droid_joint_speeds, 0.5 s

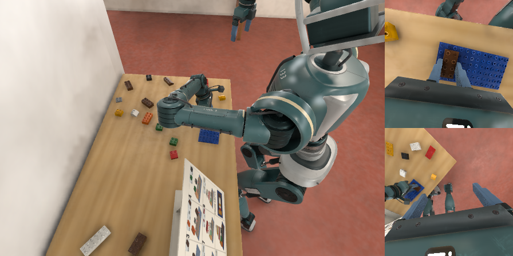R joints 125 47 -105 102 115 -97 53, 428 -217 322, 0 0 -100, 0 -100 0, 110. L joints 84 27 -107 98 103 -67 -84, 368 47 30, -31 -19 -93, -50 86 -1, 30. Torso joints 326. Base. Camera 5 652 815, 38 -48 -79, -77 -64 2

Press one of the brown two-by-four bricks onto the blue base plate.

[0.01, 0.00, 0.00, 0.01, 0.00, 0.00, 0.01, 0.00, 0.01, 0.01, 0.02, 0.02, 0.01, -0.02, 0.02, 1.00, -0.001, 0.000, 0.000, 0.000]
